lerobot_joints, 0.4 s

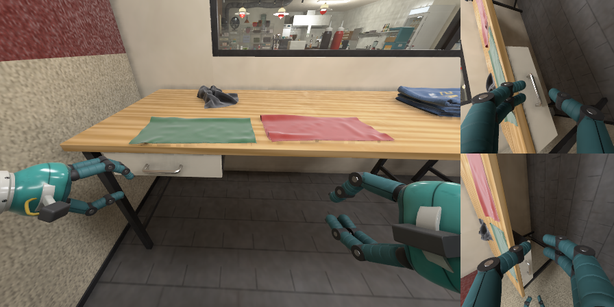R joints 11 52 -43 144 1 -76 -115, 346 -174 848, 71 16 -69, -70 0 -72, 18, tips 0 -18 146, 12 17 146, -12 17 147. L joints 48 79 -85 116 -27 -19 99, 443 250 802, 66 -45 -59, -46 38 -80, 36, tips 0 27 146, 12 -26 147, -12 -26 147. Torso joints 486. Base. Head 0 35. Camera 196 0 1060, 82 0 -57, 0 -100 0
{"right_j1.pos": 11.2, "right_j2.pos": 51.6, "right_j3.pos": -43.3, "right_j4.pos": 144.4, "right_j5.pos": 0.8, "right_j6.pos": -75.6, "right_j7.pos": -115.0, "right_grip.pos": 15, "right_thumb_x.pos": 0.0, "right_thumb_y.pos": -18.3, "right_thumb_z.pos": 145.6, "right_index_x.pos": 11.5, "right_index_y.pos": 17.2, "right_index_z.pos": 146.5, "right_middle_x.pos": -11.5, "right_middle_y.pos": 16.9, "right_middle_z.pos": 146.6, "left_j1.pos": 47.6, "left_j2.pos": 79.0, "left_j3.pos": -84.8, "left_j4.pos": 115.5, "left_j5.pos": -26.9, "left_j6.pos": -18.8, "left_j7.pos": 98.9, "left_grip.pos": 29, "left_thumb_x.pos": 0.0, "left_thumb_y.pos": 27.3, "left_thumb_z.pos": 145.7, "left_index_x.pos": 11.5, "left_index_y.pos": -26.1, "left_index_z.pos": 146.6, "left_middle_x.pos": -11.5, "left_middle_y.pos": -25.7, "left_middle_z.pos": 146.8, "t1.pos": 486.0, "forward.pos": 0.0, "left.pos": 0.0, "turn_left.pos": 0.0, "pan.pos": 0.0, "tilt.pos": 34.9}

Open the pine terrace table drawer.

{"right_j1.pos": 11.2, "right_j2.pos": 51.7, "right_j3.pos": -43.3, "right_j4.pos": 144.4, "right_j5.pos": 0.9, "right_j6.pos": -75.6, "right_j7.pos": -115.0, "right_grip.pos": 15, "right_thumb_x.pos": 0.0, "right_thumb_y.pos": -18.8, "right_thumb_z.pos": 145.8, "right_index_x.pos": 11.5, "right_index_y.pos": 17.8, "right_index_z.pos": 146.8, "right_middle_x.pos": -11.5, "right_middle_y.pos": 17.2, "right_middle_z.pos": 146.5, "left_j1.pos": 44.9, "left_j2.pos": 70.8, "left_j3.pos": -83.5, "left_j4.pos": 113.5, "left_j5.pos": -26.7, "left_j6.pos": -35.7, "left_j7.pos": 103.5, "left_grip.pos": 29, "left_thumb_x.pos": 0.0, "left_thumb_y.pos": 27.5, "left_thumb_z.pos": 145.6, "left_index_x.pos": 11.5, "left_index_y.pos": -26.2, "left_index_z.pos": 146.5, "left_middle_x.pos": -11.5, "left_middle_y.pos": -25.9, "left_middle_z.pos": 146.8, "t1.pos": 486.0, "forward.pos": 0.0, "left.pos": 0.0, "turn_left.pos": 0.0, "pan.pos": 0.0, "tilt.pos": 34.8}
